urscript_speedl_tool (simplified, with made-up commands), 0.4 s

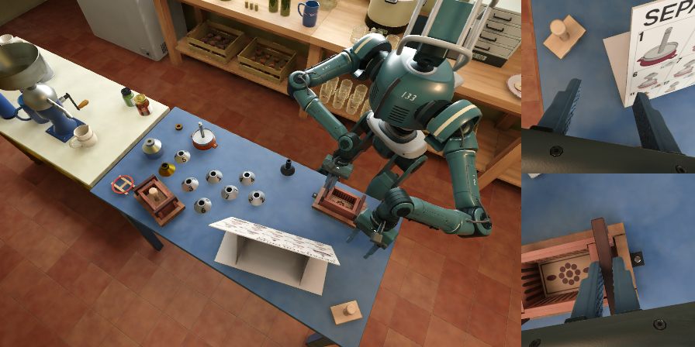R 277 1037 595, -22 90 -37, -87 0 50, 12. L 304 891 296, -29 92 -27, -68 0 73, 56. Base. Camera 1152, 0 85 53, 100 0 0

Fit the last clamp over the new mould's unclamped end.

right: speedl(in_tool([-0.007, -0.001, 0.015, -0.01, -0.02, 0.02]), a=5)
right: rq_move(255)
left: speedl(in_tool([0.000, 0.000, 0.000, 0.00, 0.00, 0.00]), a=5)
left: rq_move(126)
set_base([0.000, 0.000, 0.000])
